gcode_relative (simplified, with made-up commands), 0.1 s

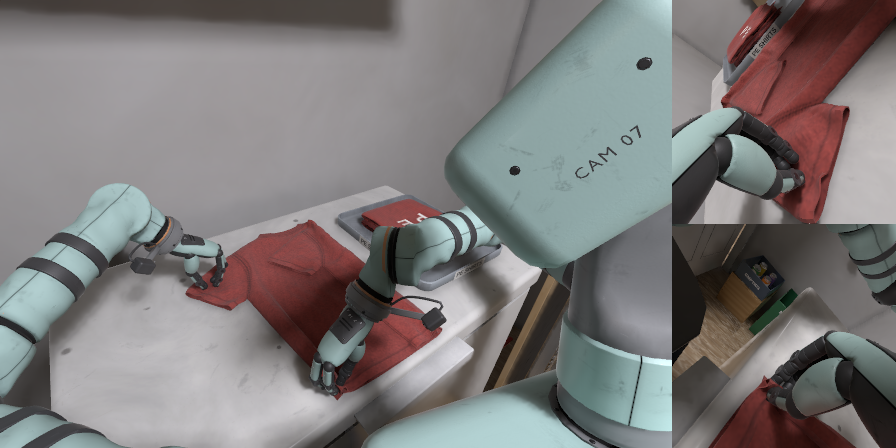R 317 107 13, -1 1 -100, -32 95 1, 0, tips 13 36 103, 18 48 106, 4 46 104. L 574 278 19, 1 0 -100, -33 95 -1, 7, tips 12 -30 104, 17 -49 106, 4 -49 105. Base. Camera 50 217 447, 81 -29 -51, -31 -95 5

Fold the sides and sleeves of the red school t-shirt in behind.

T2 G91 G1 X-0.2 Y1.0 Z1.8 A-0.5 B-0.2 C0.0 S11.5
T2 M100 (middle) -0.2 -1.1 0.0
